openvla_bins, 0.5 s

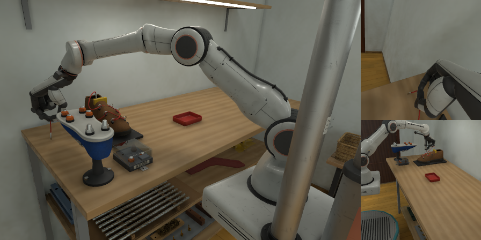R -493 4 934, -5 93 37, -99 -10 12, 0, tips 24 53 154, 27 70 156, 9 64 91, -14 60 81, -31 59 73. Base. Camera 445, 4 -93 -37

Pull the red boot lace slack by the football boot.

129 150 159 128 128 128 1 127 128 129 128 128 128 128 128 128 128 128 128 128 127 129 128 128 128
